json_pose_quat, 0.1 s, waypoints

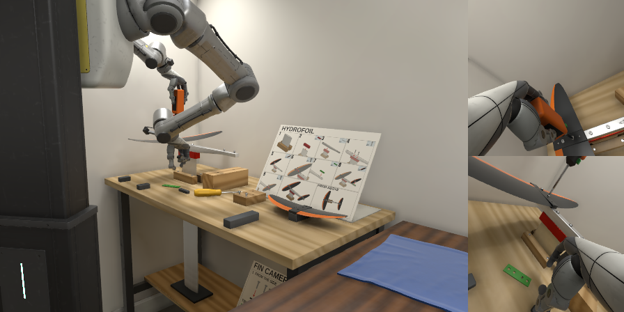R 586 -114 86, 2 0 -100, 96 -29 2, 24, tips 15 23 122, 17 79 124, 6 47 81, -11 44 71. L 781 -62 352, -1 1 -100, -87 50 1, 36, tips 14 -25 134, 25 -76 136, 7 -77 135, -12 -70 133. Base. Camera -829 -554 391, 97 14 -17, 15 -99 0
{"right": {"position": [0.586, -0.114, 0.086], "rotation": [0.006, 0.802, 0.598, 0.007], "gripper": 0.024, "thumb": [0.015, 0.023, 0.122], "index": [0.017, 0.079, 0.124], "middle": [0.006, 0.047, 0.081], "ring": [-0.011, 0.044, 0.071]}, "left": {"position": [0.781, -0.062, 0.352], "rotation": [0.004, 0.502, -0.865, -0.006], "gripper": 0.036, "thumb": [0.014, -0.025, 0.134], "index": [0.025, -0.076, 0.136], "middle": [0.007, -0.077, 0.135], "ring": [-0.012, -0.070, 0.133]}, "base": [0.000, 0.000, 0.000]}

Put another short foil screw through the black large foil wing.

{"right": {"position": [0.587, -0.114, 0.086], "rotation": [0.008, 0.799, 0.601, 0.008], "gripper": 0.017, "thumb": [0.015, 0.028, 0.122], "index": [0.018, 0.075, 0.124]}, "left": {"position": [0.780, -0.062, 0.341], "rotation": [0.002, 0.504, -0.864, -0.006], "gripper": 0.021, "thumb": [0.019, -0.061, 0.120], "index": [0.023, -0.055, 0.129], "middle": [0.006, -0.061, 0.130], "ring": [-0.012, -0.072, 0.132]}}
